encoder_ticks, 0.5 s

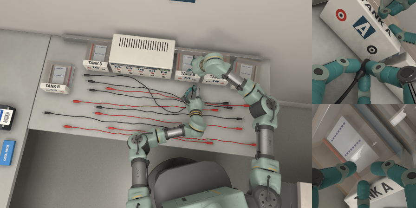R joints 77 29 -71 73 96 -93 -104, 682 -177 88, 35 15 -92, -93 14 -33, 23, tips 0 -20 146, 16 9 146, -17 9 147. L joints 58 -1 -89 91 20 -93 -83, 581 -160 44, 88 -25 -40, 31 -33 89, 8, tips 0 11 145, 13 -6 145, -9 -5 145. Torso joints 310. Base. Camera 249 121 1242, 24 -6 -97, -23 -97 0
2929,2380,1245,2881,3143,991,861,23,0,-20,146,16,9,146,-17,9,147,2712,2034,1037,3088,2281,988,1101,8,0,11,145,13,-6,145,-9,-5,145,310,0,0,2048

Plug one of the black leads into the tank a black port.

2919,2380,1245,2874,3138,999,849,35,0,-21,146,22,16,149,-20,19,148,2705,1992,1054,3015,2271,965,1122,0,0,4,142,0,-2,138,6,2,136,310,0,0,2048
